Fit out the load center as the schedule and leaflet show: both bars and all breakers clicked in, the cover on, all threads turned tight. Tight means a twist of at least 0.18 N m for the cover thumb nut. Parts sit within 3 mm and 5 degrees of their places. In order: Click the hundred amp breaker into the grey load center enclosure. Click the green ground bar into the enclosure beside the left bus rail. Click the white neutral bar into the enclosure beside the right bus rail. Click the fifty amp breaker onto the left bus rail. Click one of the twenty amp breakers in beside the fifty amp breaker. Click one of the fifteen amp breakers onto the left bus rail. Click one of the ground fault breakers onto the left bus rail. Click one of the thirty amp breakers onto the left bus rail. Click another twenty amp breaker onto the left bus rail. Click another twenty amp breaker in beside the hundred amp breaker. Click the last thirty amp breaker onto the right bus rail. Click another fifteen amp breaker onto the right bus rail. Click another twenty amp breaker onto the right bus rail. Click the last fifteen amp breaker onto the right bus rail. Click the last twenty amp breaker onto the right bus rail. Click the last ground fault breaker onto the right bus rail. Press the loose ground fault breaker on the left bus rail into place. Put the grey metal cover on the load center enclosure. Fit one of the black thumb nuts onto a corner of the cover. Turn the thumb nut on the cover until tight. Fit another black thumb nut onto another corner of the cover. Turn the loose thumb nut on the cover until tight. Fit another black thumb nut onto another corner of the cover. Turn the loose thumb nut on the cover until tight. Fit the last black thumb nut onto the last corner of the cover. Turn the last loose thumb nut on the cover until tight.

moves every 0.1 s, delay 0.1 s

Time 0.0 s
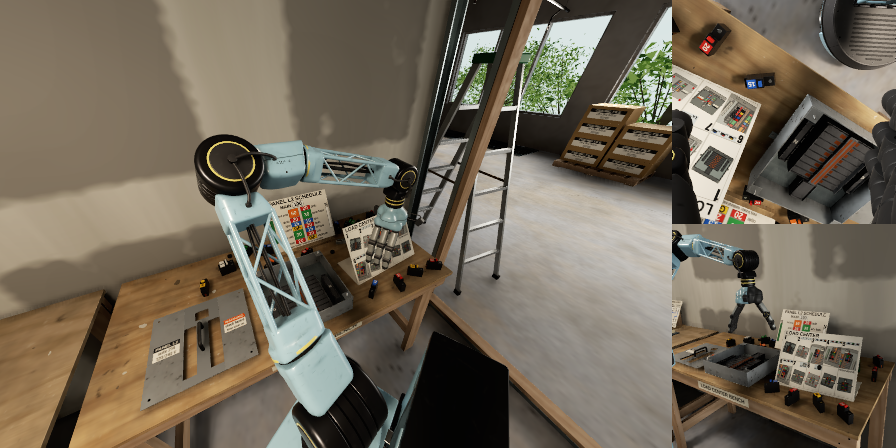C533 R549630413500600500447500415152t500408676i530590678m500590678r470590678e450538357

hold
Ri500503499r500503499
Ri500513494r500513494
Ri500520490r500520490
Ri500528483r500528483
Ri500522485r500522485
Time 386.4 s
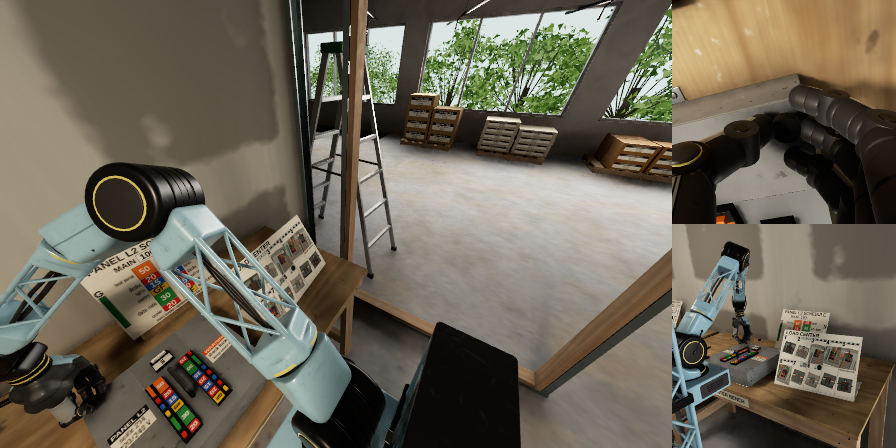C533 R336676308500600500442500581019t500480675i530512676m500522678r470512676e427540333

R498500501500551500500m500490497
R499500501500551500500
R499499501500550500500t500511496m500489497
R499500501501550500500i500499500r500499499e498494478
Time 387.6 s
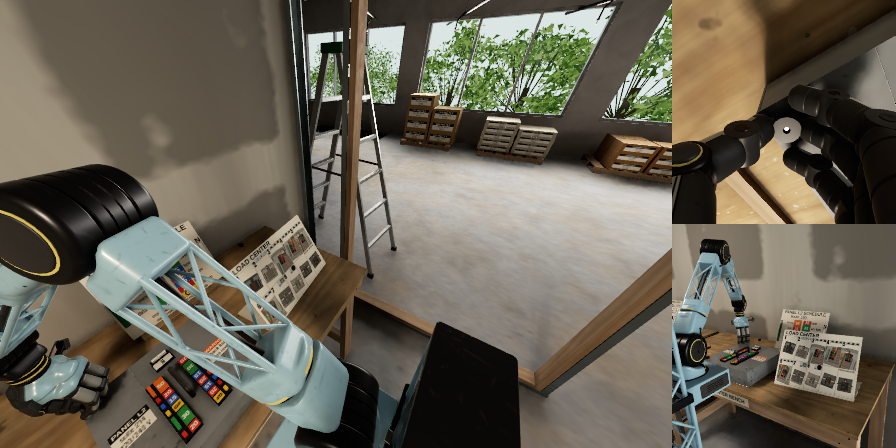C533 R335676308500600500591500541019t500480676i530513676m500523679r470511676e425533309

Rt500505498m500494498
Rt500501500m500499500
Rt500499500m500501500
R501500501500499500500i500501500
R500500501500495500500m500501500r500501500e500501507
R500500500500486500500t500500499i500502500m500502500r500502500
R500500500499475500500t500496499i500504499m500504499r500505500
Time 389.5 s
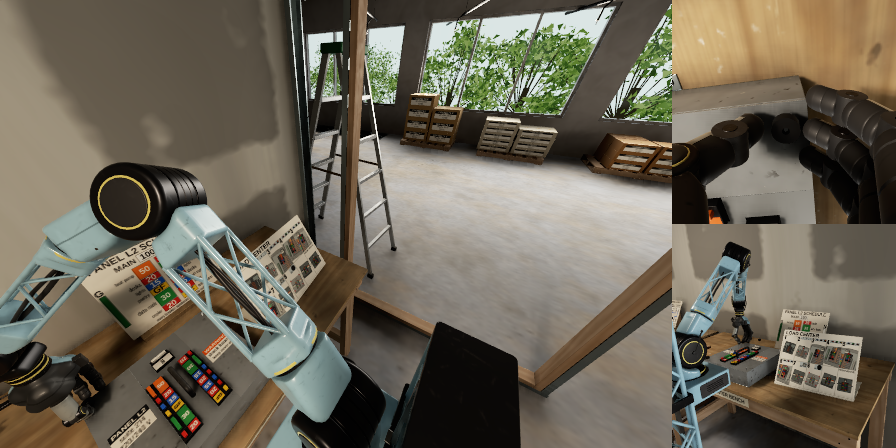C533 R336676308500600500420500560033t500471675i530526678m500527678r470526678e427541335

R500500500500450500500
R500501501500450500500
R501501501500451500500e500516524
R501500500500451499500
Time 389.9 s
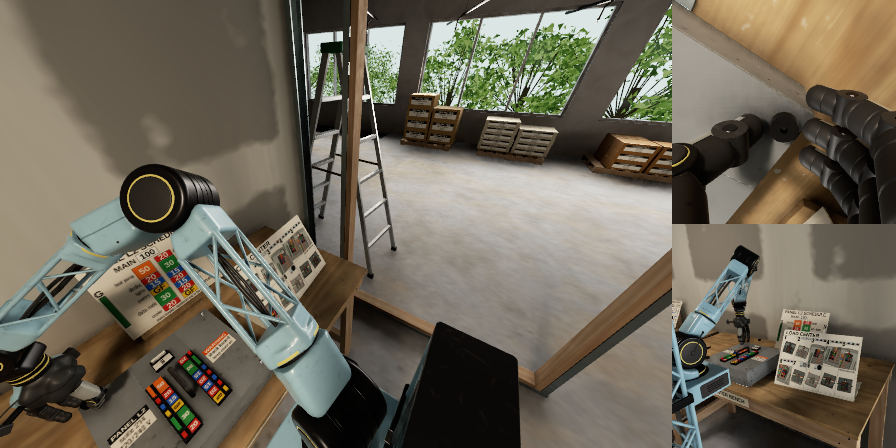C533 R336676308500600500400500494033t500471675i530526678m500527678r470526678e427546344

R500500500499452499500
R499500500499452500500
R500500500500452500500e500518521
R500500500500452500500
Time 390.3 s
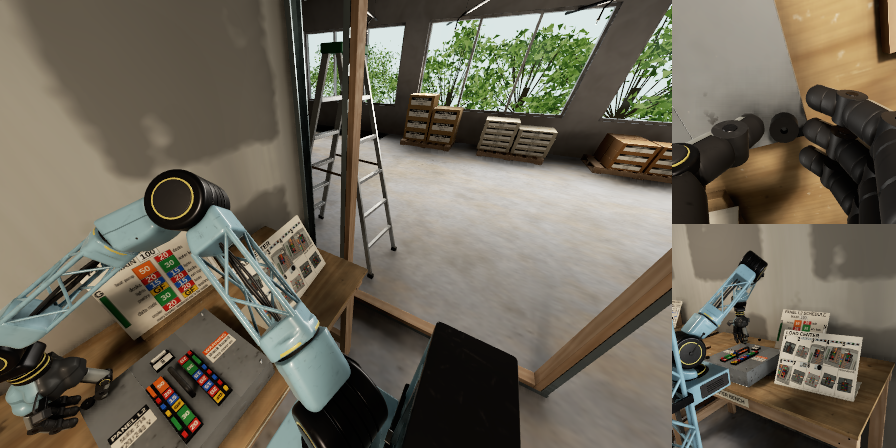C533 R336676309500600500427500431033t500471675i530526678m500527678r470526678e428553354

R500500500500453500500
R499500500500454500500e499519517
R500500500500454500500
R499500501500454500500e499520517
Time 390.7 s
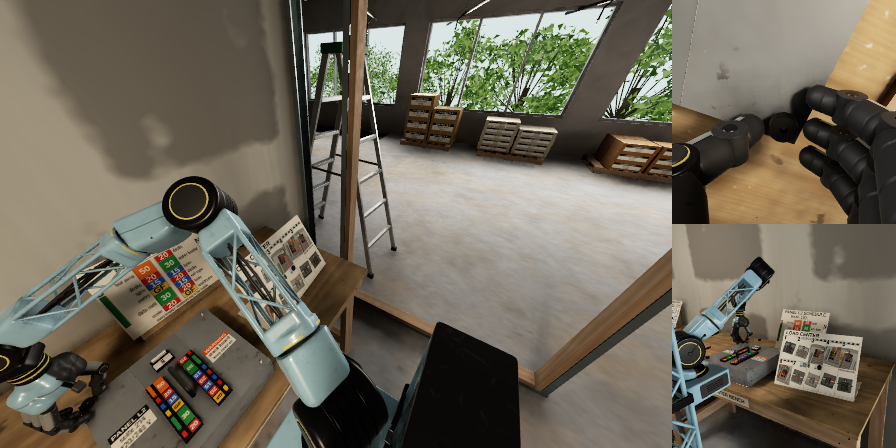C533 R335676309500600500486500401033t500471675i530527678m500527678r470526678e427560361

R499500500500454500500
R500500500500454500500e498520514
R500501500500454500500
R500500499500454500500e498519512
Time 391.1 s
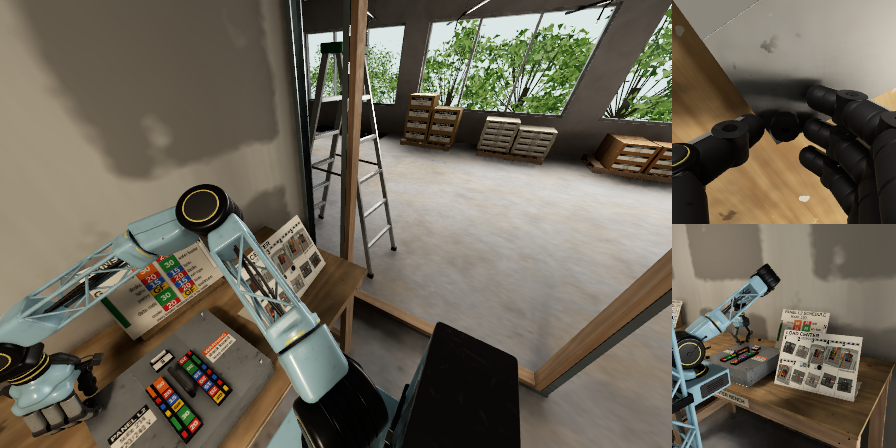C533 R335676309500600500550500413033t500471675i530527678m500527678r470526678e427568368

R500500499500455500500
R500500500500455500500e499518511
R500501500500455500500
R500500499500456500500e498518509
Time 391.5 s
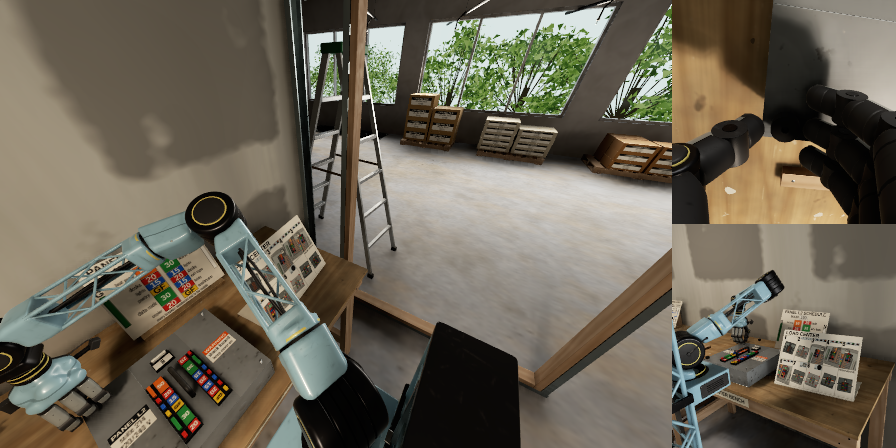C533 R335676309500600500592500461033t500471675i530527678m500527678r470526678e427575373

R500500499500456500500
R500500500500467500500
R500500500500484500500
R500499500500496500500
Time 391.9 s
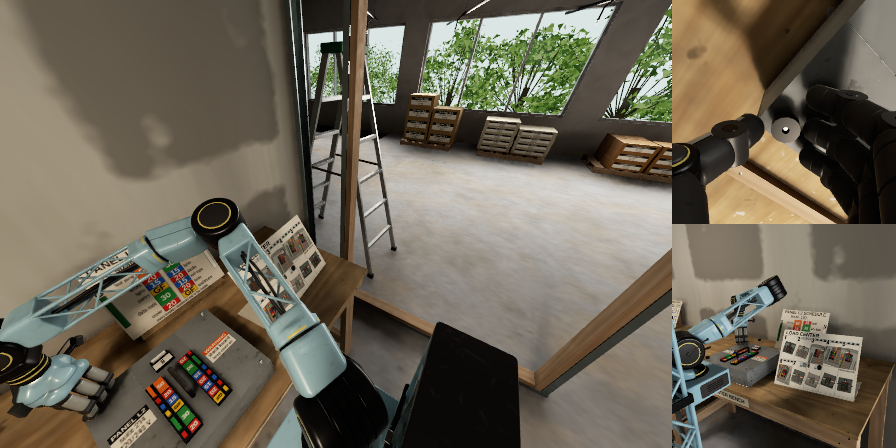C533 R335676308500600500599500513033t500471675i530527678m500527678r470526678e426582375

hold
R500500500t500499500
Rt500503500i500496500m500496500r500496500
Rt500506500i500495500m500495500r500495500
R500500500500501500500t500510500m500495500
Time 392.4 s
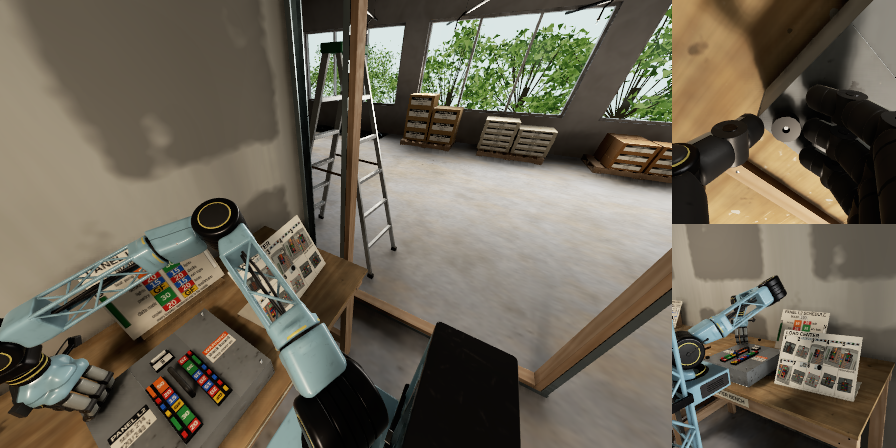C533 R335676308500600500599500514032t500471675i530526678m500526678r470526678e426582376

Rt500504501i500495500m500499500r500495500
R500500500500502500500t500504501i500495500r500495500
R500500500500503500500t500499500i500500499m500498500r500500499
R500500500500513500500t500508497i500498499m500494498r500498499e501498500
